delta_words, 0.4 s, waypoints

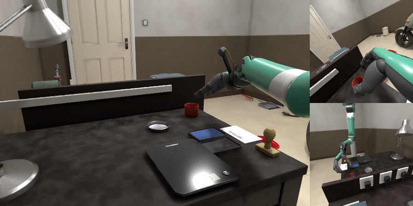R 196 213 853, -65 59 48, 59 0 81, 80, tips 21 8 154, 30 108 155, 6 108 154. Camera 327, 0 29 96, 100 1 0

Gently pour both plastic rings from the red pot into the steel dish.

R left 5 down 15 away 4 tipaway 0 open 1t500500500i500501500m500500500
